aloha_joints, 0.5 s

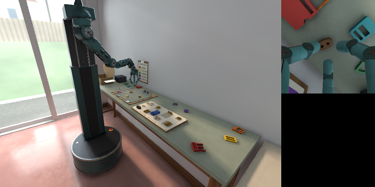R joints -109 37 57 -40 -88 -99, -15 505 46, 0 0 -100, -89 -46 0, 32, tips 0 -24 152, 21 12 152, -21 12 152. Torso joints 687. Base. Camera 1197 -269 463, -76 54 -36, 58 81 0
[-1.895, 0.654, 0.989, -0.694, -1.532, -1.733, 0.22, 0.000, -0.024, 0.152, 0.021, 0.012, 0.152, -0.021, 0.012, 0.152, 0.687, 0.000, 0.000, 0.000]

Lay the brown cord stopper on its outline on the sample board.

[-1.888, 0.672, 0.843, -0.701, -1.428, -1.653, 0.22, 0.000, -0.024, 0.153, 0.021, 0.013, 0.152, -0.022, 0.012, 0.152, 0.687, 0.000, 0.000, 0.000]
